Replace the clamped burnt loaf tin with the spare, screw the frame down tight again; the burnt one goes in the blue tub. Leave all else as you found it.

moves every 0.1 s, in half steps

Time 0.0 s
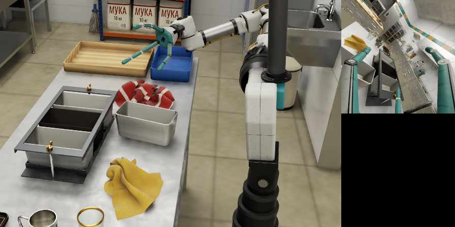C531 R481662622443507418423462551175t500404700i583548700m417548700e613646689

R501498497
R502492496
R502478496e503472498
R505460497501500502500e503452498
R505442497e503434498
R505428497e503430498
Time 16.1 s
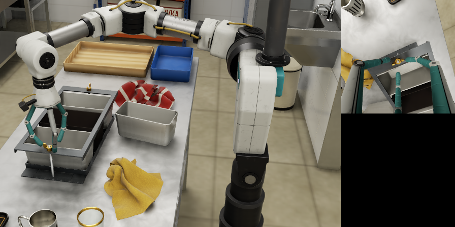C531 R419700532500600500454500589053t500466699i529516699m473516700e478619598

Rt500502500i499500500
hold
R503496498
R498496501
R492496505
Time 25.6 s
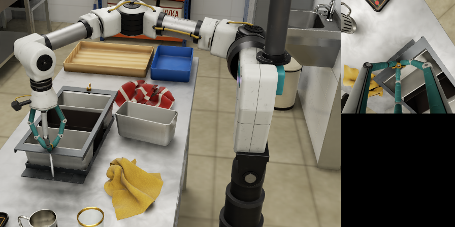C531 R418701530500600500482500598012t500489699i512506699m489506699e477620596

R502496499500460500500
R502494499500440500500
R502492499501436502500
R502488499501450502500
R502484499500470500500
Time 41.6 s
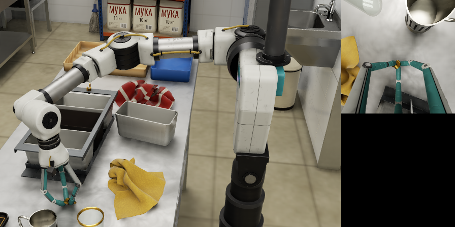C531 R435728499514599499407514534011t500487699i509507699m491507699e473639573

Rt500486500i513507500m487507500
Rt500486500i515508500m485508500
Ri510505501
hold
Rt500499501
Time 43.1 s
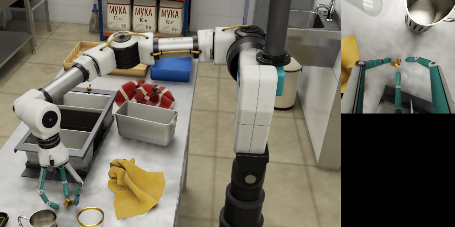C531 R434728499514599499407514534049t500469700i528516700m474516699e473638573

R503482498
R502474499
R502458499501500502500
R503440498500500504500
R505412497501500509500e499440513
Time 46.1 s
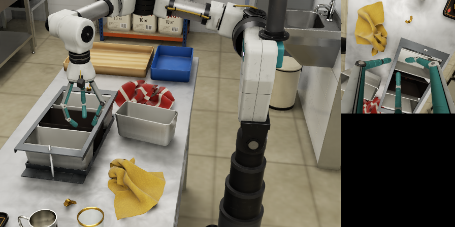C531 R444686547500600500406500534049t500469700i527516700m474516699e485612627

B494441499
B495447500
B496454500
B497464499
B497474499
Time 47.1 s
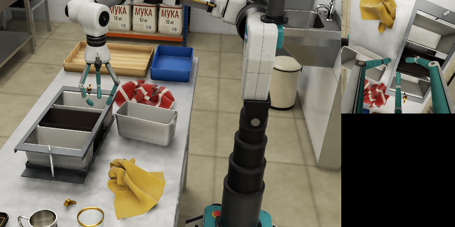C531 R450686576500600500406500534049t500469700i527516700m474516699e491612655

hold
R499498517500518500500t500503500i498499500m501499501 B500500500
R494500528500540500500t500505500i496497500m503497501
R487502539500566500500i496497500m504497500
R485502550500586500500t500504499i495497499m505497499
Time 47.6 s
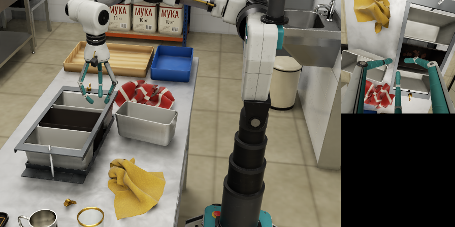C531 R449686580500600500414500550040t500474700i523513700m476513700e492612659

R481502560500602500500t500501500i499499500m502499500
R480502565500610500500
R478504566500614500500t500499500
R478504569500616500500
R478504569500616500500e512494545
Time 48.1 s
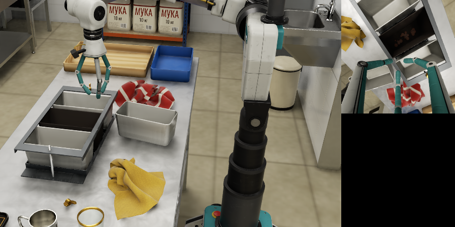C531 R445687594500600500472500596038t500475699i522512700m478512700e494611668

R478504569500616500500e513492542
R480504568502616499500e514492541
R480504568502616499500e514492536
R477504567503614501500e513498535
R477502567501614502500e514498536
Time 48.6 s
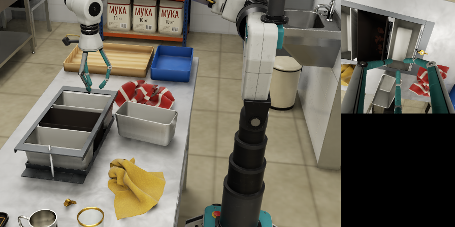C531 R440688608500600500551500586038t500475699i522512700m478512700e496609677

R478502569501616502500e515500538
R480502568500616500500e516496535
R480504565500610500500
R481504560500602500500
R484502549500584500500
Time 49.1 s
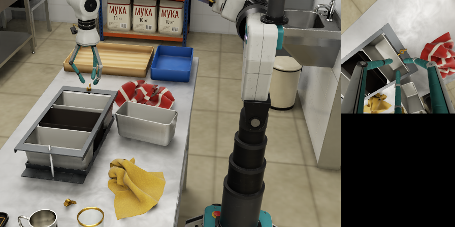C531 R435689622500600500597500524038t500475699i522512700m478512700e499608684

R489500538500566500500
R492498522502540499500
hold
R501498502
R503498498501502502500
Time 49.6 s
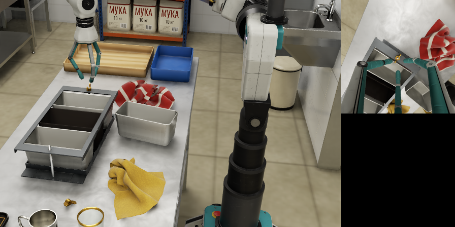C531 R433690627501600500600499494038t500475699i522512700m478512700e500608685

hold
hold
hold
hold
hold
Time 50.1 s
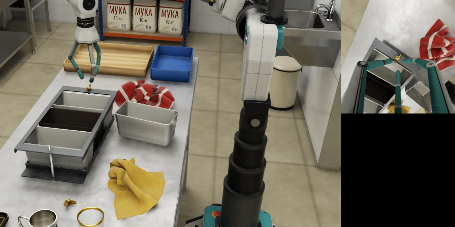C531 R433690627500600500600500494038t500475699i522512700m478512700e500608686

hold
R501520494t500505500i495498500m505497500
R500542493
R500558493t500505500i496498500
R500556496500492500500t500504499i495497498m506497498
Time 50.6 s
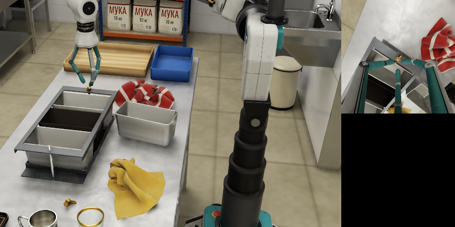C531 R433695627500600500600500494027t500480699i518510700m483510700e500611685

R504538500500458500500t500501500i499499500m500500499
R508518502500420500500m499501500
R509506503500400500500
R508500505500400500500
R505498504500408500500
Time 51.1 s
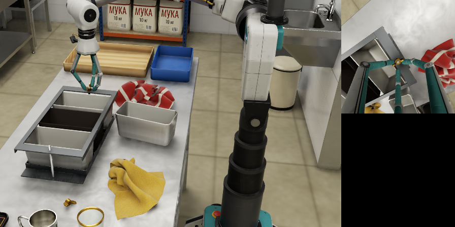C531 R434700628500600500591500541025t500481699i516510699m483510699e499615687

R505498504500416500500e503506508
R504498502500420500500
R504498502500420500500i502499500
R502498503500418500500
R502498506500412500500
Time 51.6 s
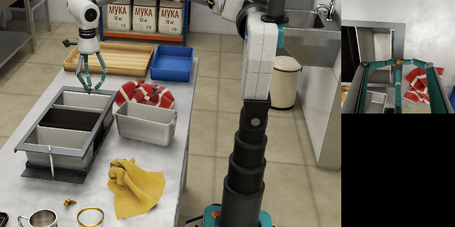C531 R434700629500600500553500585026t500480699i516511699m483510699e500616688

R500498507500400500500t500501500i501498500
R500498507500386500500i502498500
R497498507500374500500
R496498505500372500500e502508503
R498498504500406500500t500502500
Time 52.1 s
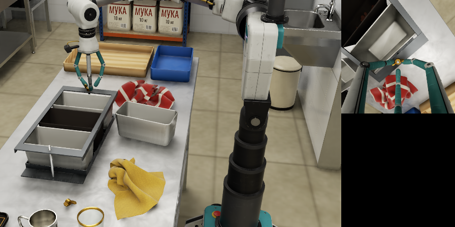C531 R433700631500600500477500597026t500480700i517510699m483510699e500618689

R498496501500446500500
hold
hold
Rt500502499
hold
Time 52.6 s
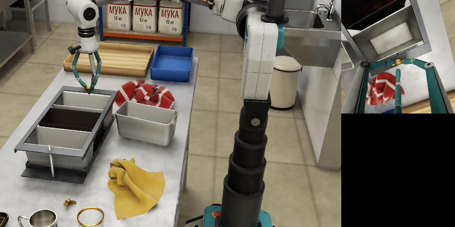C531 R433700631501600500455500589026t500480700i517510699m483510699e500618689

Rt500496499i505502500m495503500
Rt500489499i511505500m490505500
Rt500485499i514507500m490506500
Rt500491500i512506500
Rt500498501i505503500
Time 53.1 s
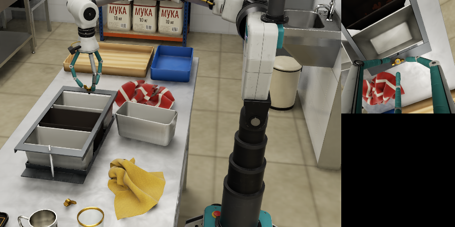C531 R433700631500600500455500589054t500466699i531516699m473516699e500618689

Ri498500500
Ri496499500
hold
hold
R503496498
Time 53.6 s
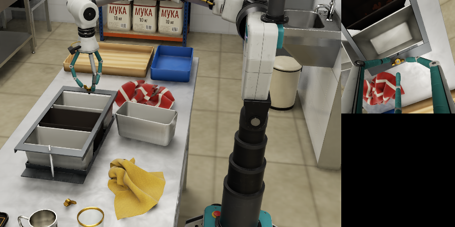C531 R433700631500600500455500589052t500467700i529516699m472516699e500618689

R500494500
R493494507
R494496516
R503498527
R508498538
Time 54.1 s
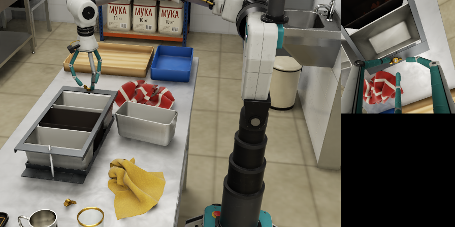C531 R432700633501600500455500589052t500467700i528516699m472516699e500618690

R504496543
R492496543
R478498536t500503499
R465498523t500505499
R457498507
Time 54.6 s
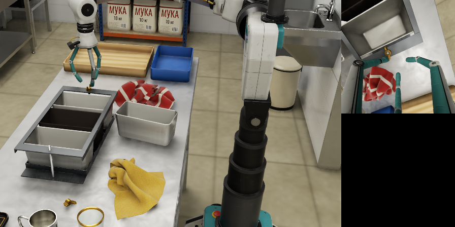C531 R430700641501600500455501589054t500465700i528516699m472516699e502619693

R457496489t500506499
R464496471
R476496459
R492498451
R512498452t500497501
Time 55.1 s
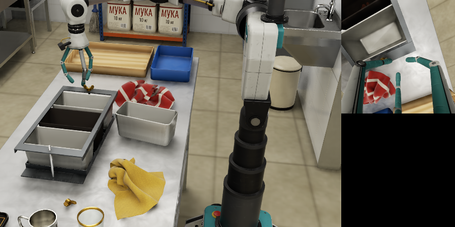C531 R423700637501600500455500589048t500473698i528516699m472516699e498620685

R528498458t500495501
R541498471t500494502
R548498486t500493502
R548496505t500493501
R543496522
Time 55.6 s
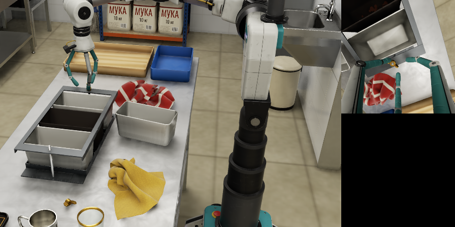C531 R429700632500600500455500589052t500468700i528516699m472516699e499619688

R530496535t500496500
R514498543t500499500
R495498544t500501500
R477498538t500503500
R464498526t500505499
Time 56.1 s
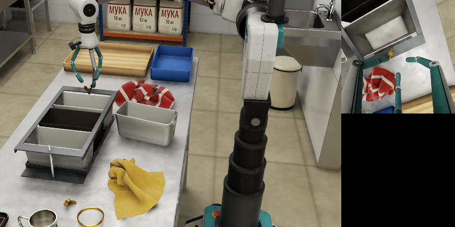C531 R431699640500600500455500589056t500462700i528516699m472516699e502619694

R457498511t500506499
R457498492t500508499
R462496474
R474496460t500504499
R489496450
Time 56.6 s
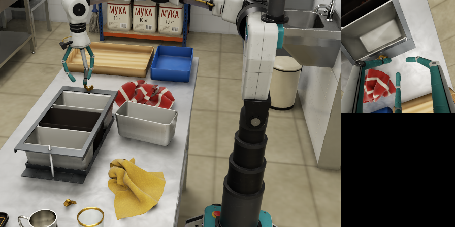C531 R423699639501600500455501589050t500471699i528516699m472516699e498620686

R508496450t500499500
R527496457t500496501e501492497
R539496468t500495501
R547496484t500494502
R549498502t500493501
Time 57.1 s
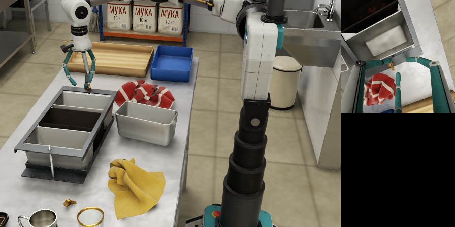C531 R427699632500600500455500589050t500471699i528516699m472516699e498618686

R544498520t500494501
R532498534500500500500
R515496542
R498498544
R480498539t500503500
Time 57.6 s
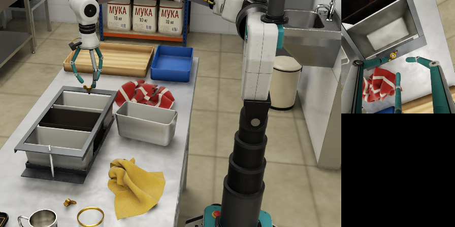C531 R432699638500600500455500589055t500462700i528516699m472516699e502618693

R468498528t500505499
R458496513t500506499
R458496494t500507499
R460496476t500506499
R473496462t500505499
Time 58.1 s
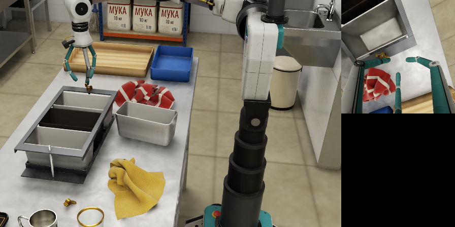C531 R425699641501600500455500589051t500469699i528516699m472516699e500619689

R486496452t500502500
R504498450
R523498454t500496501
R538498466t500495501
R547498481t500493501
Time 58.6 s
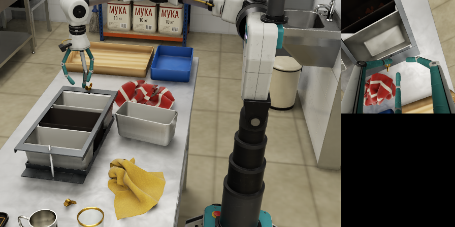C531 R425699633500600500455500589048t500473699i528516699m472516699e498619685

R548498500t500492501
R545496518
R532496532t500495501
R518496543e518494536
R499498543
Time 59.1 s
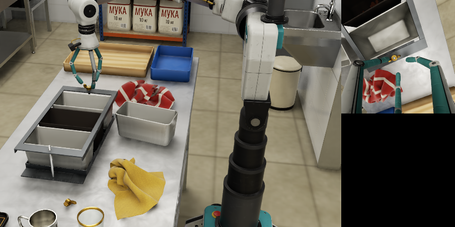C531 R432699636500600500455500589055t500463700i528516699m472516699e502618692

R483498540t500503499
R469498529t500505499
R460498516t500507499
R458498498t500507499
R460498478t500507499
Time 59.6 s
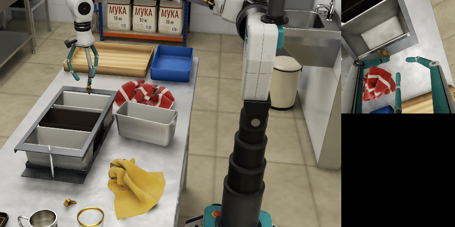C531 R427699642500600500455500589053t500466700i528516699m472516699e501618691

R470496465t500505499
R483496451
R501496450
R522496453t500496501
R536496463t500495501
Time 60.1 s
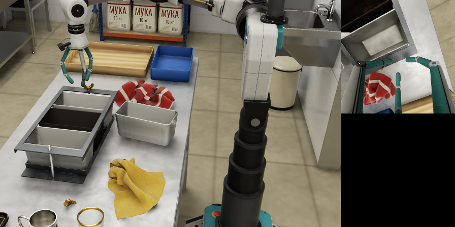C531 R424699634500600500455500589048t500474698i528516699m472516699e498619684

R545496478t500493501
R545500485t500493501
R537510483
R526514481t500500501
R514512481t500501500
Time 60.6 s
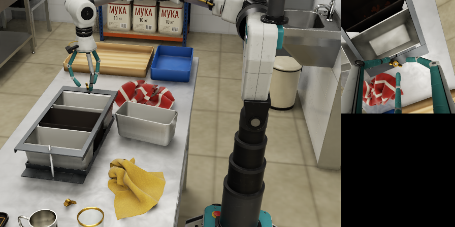C531 R431700630500600500455500589053t500466700i528516699m472516699e499618687

R507504488
hold
hold
hold
hold
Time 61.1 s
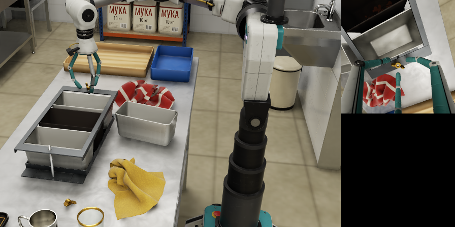C531 R432701629500600500455500589052t500468699i528516699m472516699e499619687

hold
R503498498500528500500t500505500i495497500m505497500
R503498498500552500500t500511500i491495500m509494500
R502496496500550500500t500512500i490494500m510494500
R501496497500532500500t500512500i490494500m510494500
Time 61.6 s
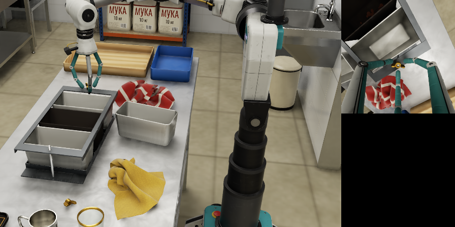C531 R432701629500600500473500596032t500478699i520512699m480511699e499619687

Rt500512500i490494500m510494500
Rt500501500i499499500m502499500
R503498498t500505498i493496498m507496498
Rt500510496i487493495m513492494
Rt500515495i482490493m518490493
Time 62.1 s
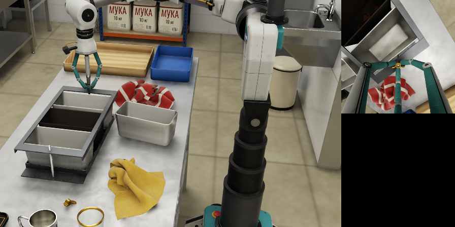C531 R432701629500600500479500598013t500488698i512506699m488506699e499619687

hold
Rt500511496
hold
R502498499501484502500i483492493
R502498499501458502500
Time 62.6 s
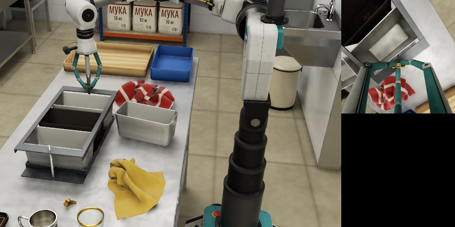C531 R432701629500600500477500597012t500489698i512506699m489506699e499619687

R502496499500440500500
R502490499500436500500
R502486499500450500500
R502484499500470500500
R503482498
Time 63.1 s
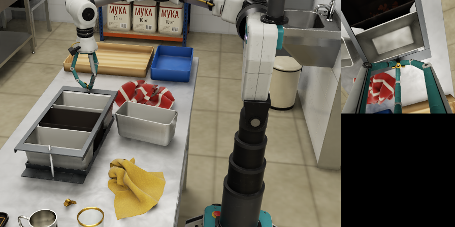C531 R432699629500600500444500583012t500489698i512506698m489506699e499619687

R503482498e499490498
R503484498e502488499
hold
Rm517492493
hold
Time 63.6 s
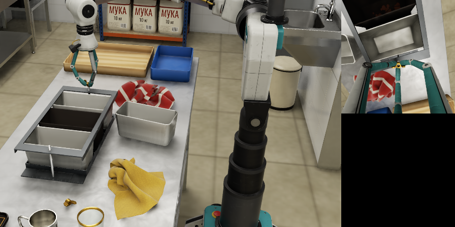C531 R432697629500600500443500582012t500489698i512506699m489506699e499617687

hold
R502470499
R500448504
R494440539
R490456580
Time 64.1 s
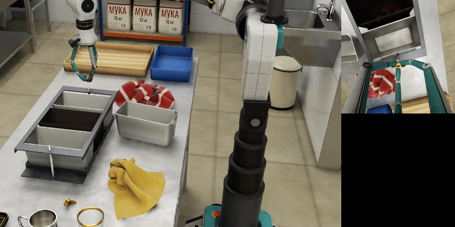C531 R432691630500600500443500582012t500489698i512506699m489506699e500614688

R486488619
R485520631
R488568607
R492610569
R497640533
